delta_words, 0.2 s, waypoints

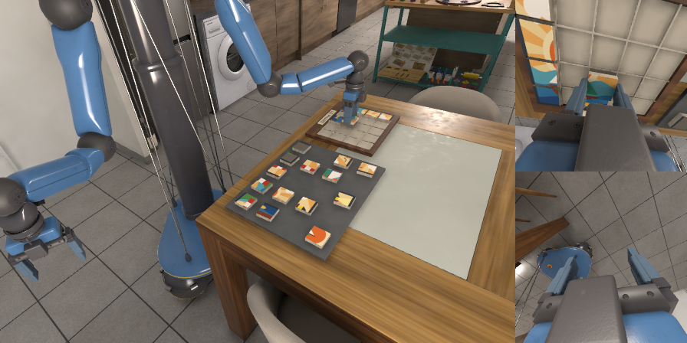R -522 597 421, 0 100 0, -87 0 -49, 94. L 322 646 1085, 0 100 0, -60 0 -80, 49. Base. Camera 1452, -5 64 77, 100 8 0

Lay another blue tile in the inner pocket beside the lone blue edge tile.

R right 0 L down 7 away 1 close 13 B500500500
